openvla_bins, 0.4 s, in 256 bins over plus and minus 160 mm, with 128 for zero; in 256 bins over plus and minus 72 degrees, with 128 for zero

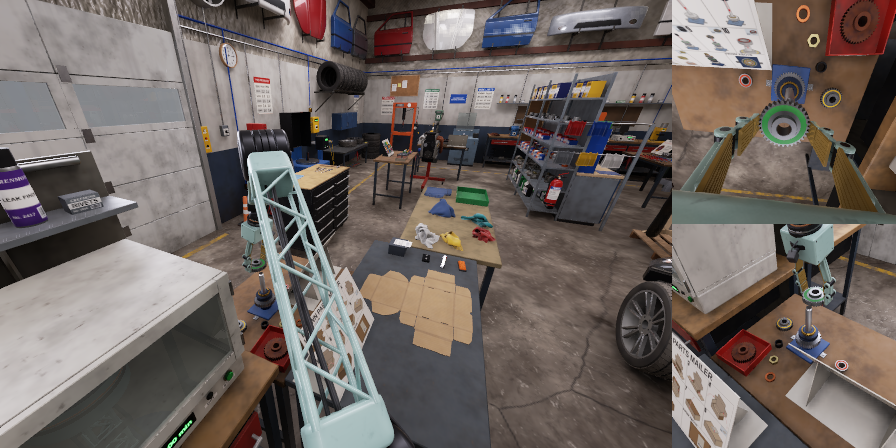R -394 188 1254, -19 83 52, -45 40 -80, 93. Camera 989, 0 -90 -43

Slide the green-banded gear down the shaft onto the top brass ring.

142 147 125 128 124 126 116
